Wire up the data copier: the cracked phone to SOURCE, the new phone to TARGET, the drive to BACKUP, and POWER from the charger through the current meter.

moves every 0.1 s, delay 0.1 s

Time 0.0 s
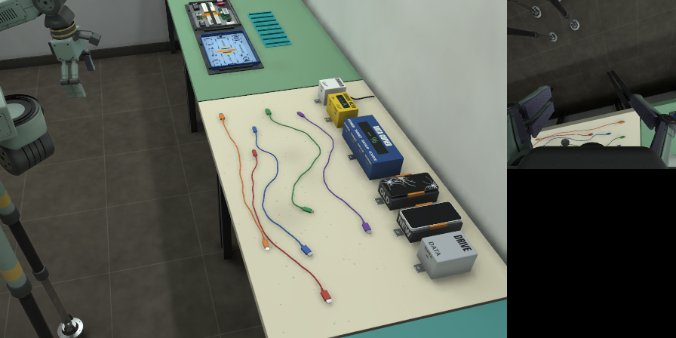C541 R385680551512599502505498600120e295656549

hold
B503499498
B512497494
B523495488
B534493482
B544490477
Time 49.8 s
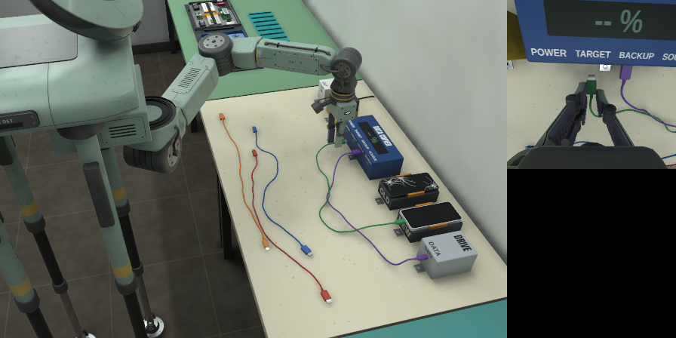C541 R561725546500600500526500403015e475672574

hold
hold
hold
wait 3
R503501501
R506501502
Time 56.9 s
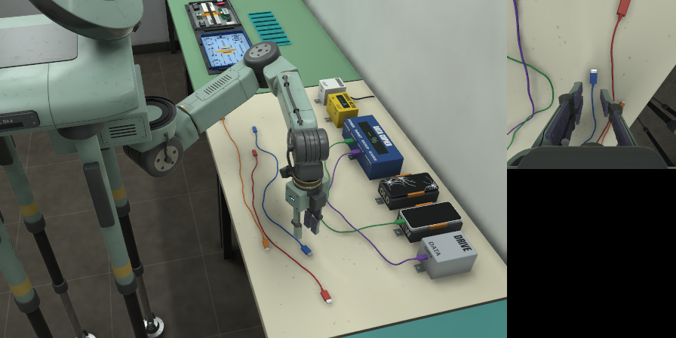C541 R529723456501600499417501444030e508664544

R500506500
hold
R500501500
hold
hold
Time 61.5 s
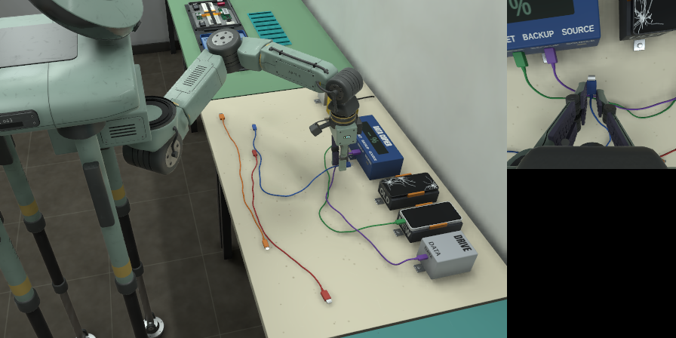C541 R561722518506600501516500401015e484667568

R514505505499493504500e513501492
R510504504e509499494
R507502502500498501500
R504502501
R502501500
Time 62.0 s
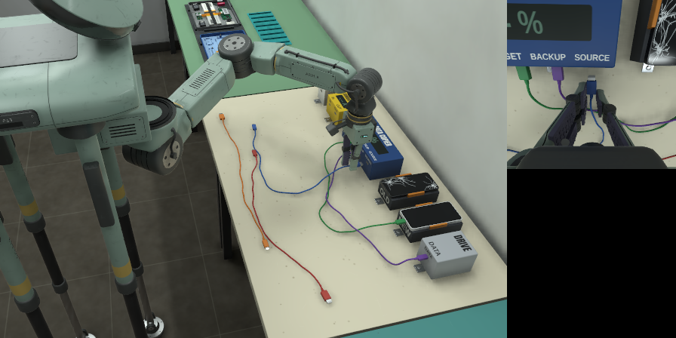C541 R567725521500600500526500403015e489668565

hold
hold
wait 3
R503500501
R506499502
R506500502
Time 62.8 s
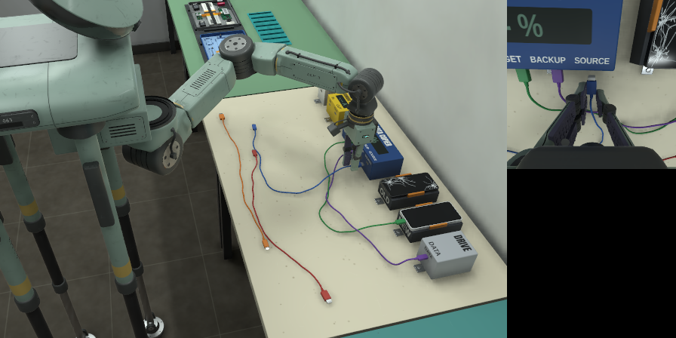C541 R569725521500600500526500403015e490668564

R505500501
R505500501
R505500501
R505500501
R507500501
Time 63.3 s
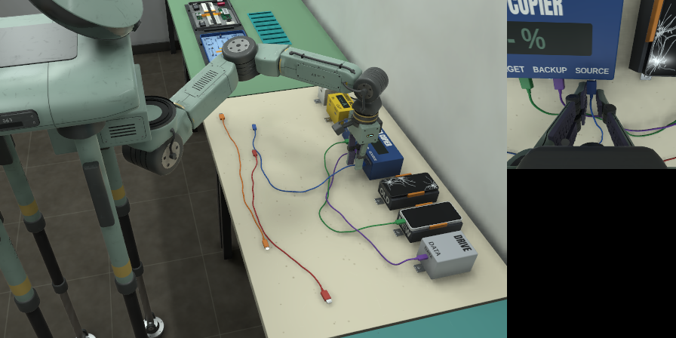C541 R571725521499600500525500403015e492669563

R509500502501500498500
R512500503501500497500
R513500503501500496500
R514500504
R514500504500500495500
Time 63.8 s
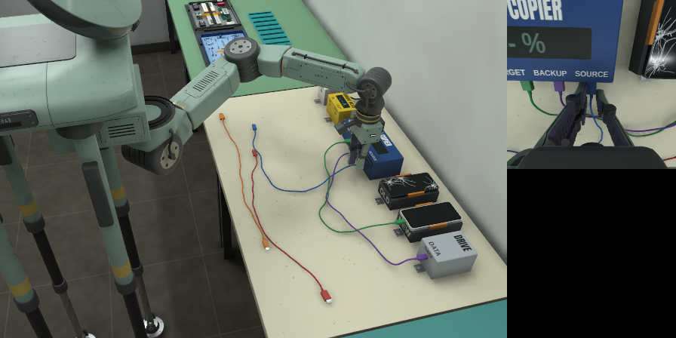C541 R572725522498600500525501403015e493669562

hold
hold
hold
R507500502501500497500
R504500501500500498500
R501500500e497496501
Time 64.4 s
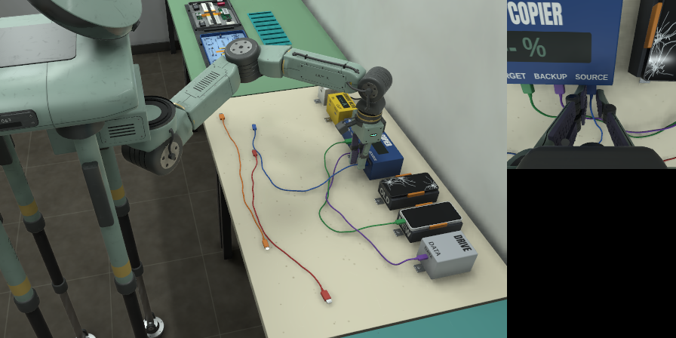C541 R573725522498600500525500403015e493670562

R499500500
hold
hold
R499500499500499500515
hold
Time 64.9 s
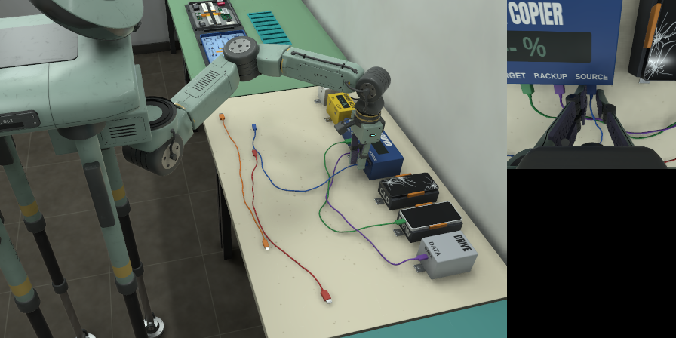C541 R573725522500600500525500403015e492669563

hold
hold
hold
hold
R500498500
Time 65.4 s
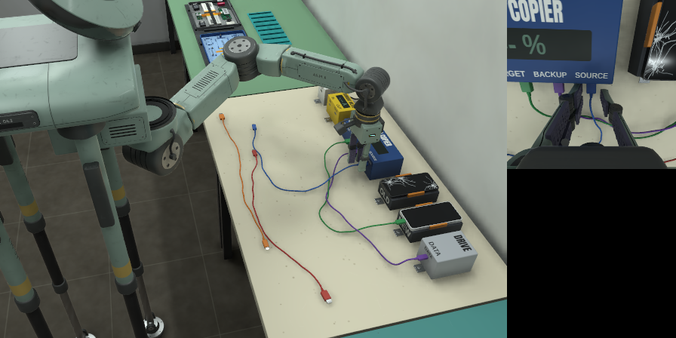C541 R572725522500600500526500403030e492669563

R495491500501499499500
R490483500501497498500
R485480503501493495500
R480482507501489492500
R476486513501487491500e463487517
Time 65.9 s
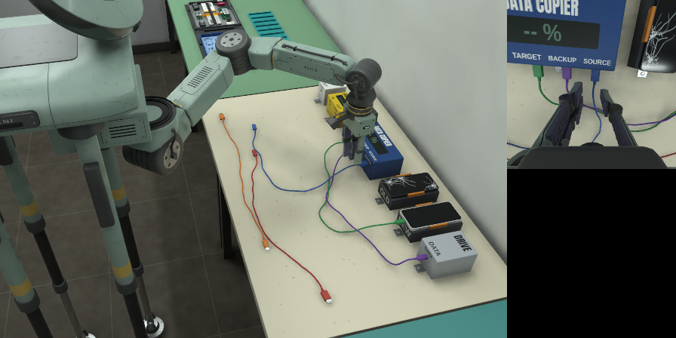C541 R566717523508600502535499406030e483664567

R473490518501485491500e458487517
R472495521501485491500
R472499522501485492500
R470501524501484492500
R471501525500484493500
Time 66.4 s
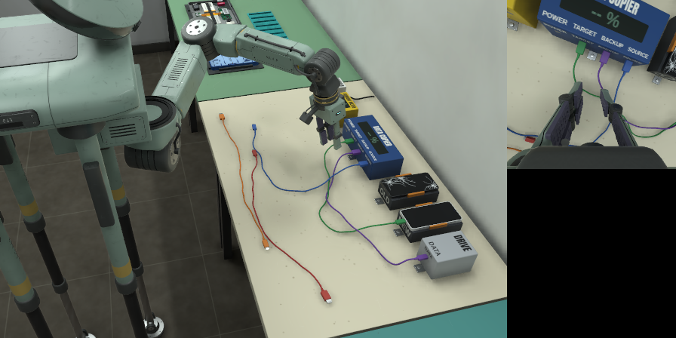C541 R551714535523597509560493420030e459660576

R470501526500484495500e456498507
R469502526500484496500e457498504
R468502526499483498500e459499502
R467501527498483499500e460501500
R468501526498483500500e463501499
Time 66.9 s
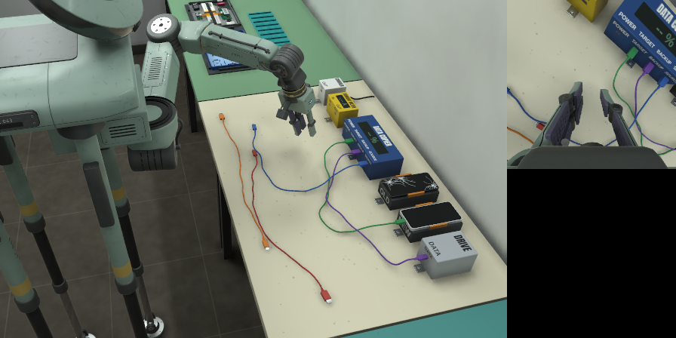C541 R533715549527595516581486443030e435660578

R467502526497483502500e466500497
R468502525495483504500
R468502526495483505500
R470502525495484505500
R470502524494484505500
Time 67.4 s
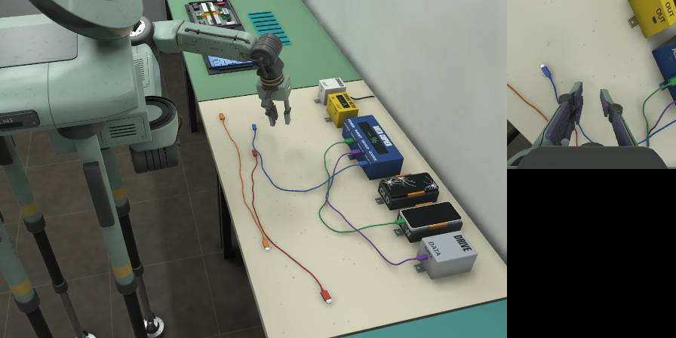C541 R516716563516598515596488473030e419662576

R471503522493485506500e481501495
R472505521492485507500e484499495
R476509518493487506500
R482513514494489505500
R489514509495491504500
